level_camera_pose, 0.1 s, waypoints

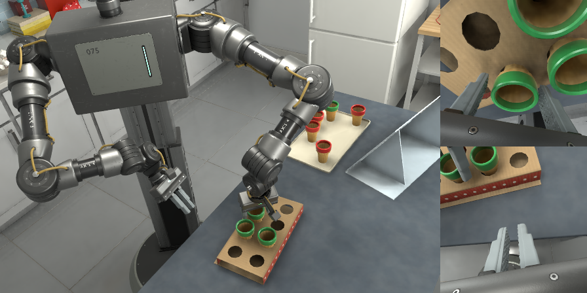R -202 932 851, 53 79 -31, -51 0 -86, 13. L 8 979 854, -8 96 28, -96 0 -26, 68. Base. Camera 1905, -7 63 77, 99 11 0
R450733463553579469449500414013 L502745463492596528404500474068 B500500500

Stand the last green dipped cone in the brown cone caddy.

L502741463492596528403500474068
